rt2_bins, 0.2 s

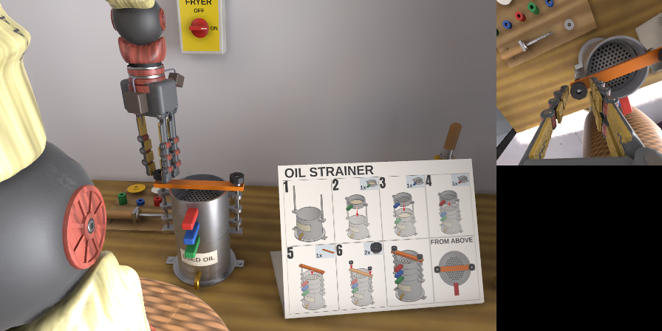R 427 115 1015, 0 -1 -100, -18 -98 1, 37. Camera -84 -196 1301, 87 21 -44, 24 -97 0

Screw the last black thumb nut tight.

0 128 128 127 128 128 157 183
